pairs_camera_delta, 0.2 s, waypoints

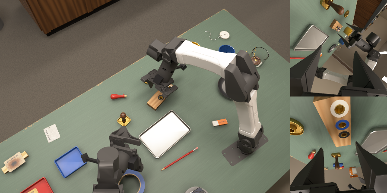R 59 -22 1052, -35 72 60, 77 58 -26, 75. L -72 140 859, 40 -49 77, -8 -86 -50, 75. Camera 982, 2 -45 -89

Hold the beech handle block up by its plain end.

R: position x=+15 y=-5 z=+15 rotation rx=-0.9 ry=+0.4 rz=-0.4 | L: position x=+0 y=+0 z=+0
